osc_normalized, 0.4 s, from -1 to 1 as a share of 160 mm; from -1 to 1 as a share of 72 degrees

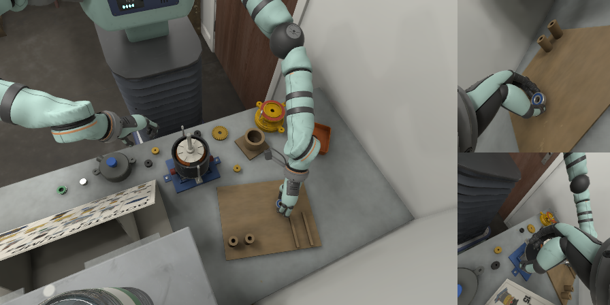R 429 -132 170, 0 0 -100, -22 98 0, 40, tips 13 13 104, 20 65 105, 5 66 105. L 699 182 26, 0 0 -100, -90 43 0, 24, tips 13 -21 104, 20 -57 106, 5 -58 105. Base. Camera 803 -100 760, -38 25 -89, 40 91 8

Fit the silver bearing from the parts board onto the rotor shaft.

[0.000, 0.000, 0.000, 0.000, 0.000, 0.000, 0.00, 0.000, 0.000, 0.000, 0.000, 0.000, 0.000, 0.000, 0.000, 0.000, -0.003, -0.002, 0.056, 0.000, 0.000, 0.000, 0.77, -0.006, 0.028, 0.006, 0.000, -0.015, 0.002, 0.001, -0.010, 0.004, 0.000, 0.000, 0.000]
